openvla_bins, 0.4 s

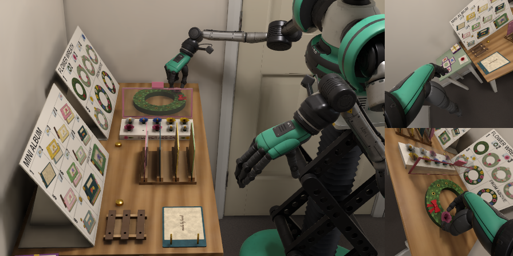R -61 -162 1963, -4 86 50, -75 31 -59, 19, tips 16 22 124, 15 68 126, 7 45 63, -10 43 56, -22 41 51. L 156 96 1010, -3 86 52, 99 -3 12, 96, tips 15 12 123, 21 -106 124, 4 -106 125, -13 -107 122, -28 -104 102. Base. Camera 924, 3 -86 -52

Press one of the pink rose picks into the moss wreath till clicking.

116 126 116 128 128 128 68 128 125 128 128 134 128 128 127 134 129 126 132 128 126 133 128 128 128 128 128 128 255 128 128 128 128 128 128 128 128 128 128 128 128 128 128 128 128 128 128
